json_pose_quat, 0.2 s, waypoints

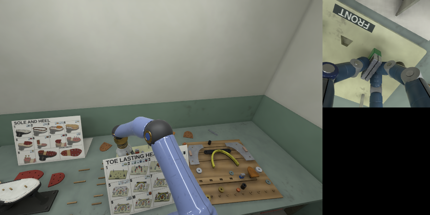R 549 269 72, -1 -2 -100, 1 100 -2, 6, tips 0 -20 146, 4 4 145, -7 4 144. Base. Camera 28 137 808, 82 -14 -56, -16 -99 0
{"arm": {"position": [0.549, 0.269, 0.072], "rotation": [0.004, -0.005, -1.000, 0.008], "gripper": 0.006, "thumb": [0.000, -0.020, 0.146], "index": [0.004, 0.004, 0.145], "middle": [-0.007, 0.004, 0.144]}, "base": [0.000, 0.000, 0.000]}

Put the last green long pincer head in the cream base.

{"arm": {"position": [0.549, 0.270, 0.072], "rotation": [0.006, -0.001, -1.000, 0.008], "gripper": 0.003, "thumb": [0.000, -0.005, 0.138], "index": [-0.012, -0.007, 0.133], "middle": [0.008, -0.004, 0.133]}}
